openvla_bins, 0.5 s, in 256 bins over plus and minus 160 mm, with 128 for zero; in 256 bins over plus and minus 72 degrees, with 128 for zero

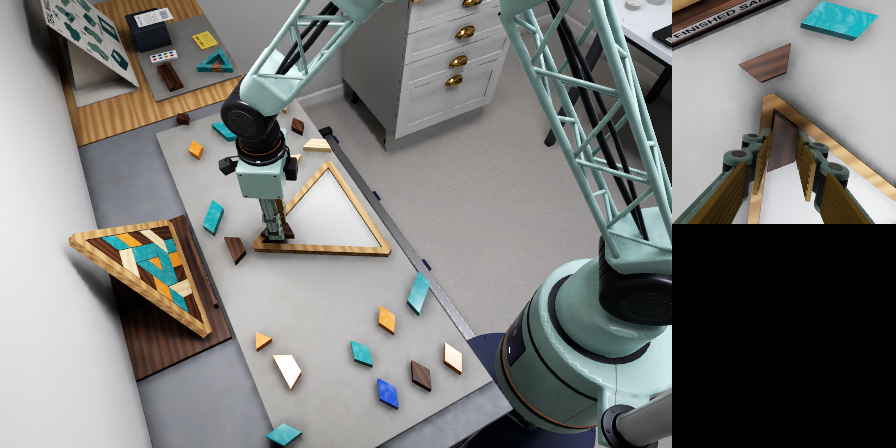R -134 0 1046, 1 58 81, 5 -81 58, 32. Base. Camera 926, -1 -58 -81

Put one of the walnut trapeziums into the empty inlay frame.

128 131 131 128 128 128 33 128 128 128
